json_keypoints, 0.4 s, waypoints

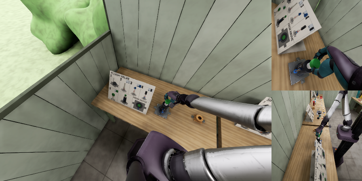R 404 176 197, 0 1 -100, 57 82 1, 29, tips 15 23 124, 24 67 125, 5 67 124, -10 43 56, -22 41 51. Base. Camera -3 194 837, 44 32 -84, 59 -81 0
{"arm": {"points": [403.9, 175.0, 316.5, 390.4, 155.5, 196.4, 418.4, 195.8, 196.7], "thumb": [14.7, 23.1, 123.9], "index": [24.3, 66.9, 125.1], "middle": [5.2, 67.5, 124.4], "ring": [-9.9, 43.1, 56.1], "little": [-21.7, 41.3, 50.8]}, "base": [0.0, 0.0, 0.000]}

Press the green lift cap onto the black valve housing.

{"arm": {"points": [405.1, 173.7, 318.0, 388.5, 151.5, 197.9, 420.6, 198.4, 198.2], "thumb": [14.7, 18.1, 124.1], "index": [24.1, 71.8, 125.2], "middle": [5.2, 72.3, 124.6], "ring": [-10.0, 43.3, 56.0], "little": [-21.3, 41.3, 50.8]}, "base": [-0.2, -0.1, 0.000]}
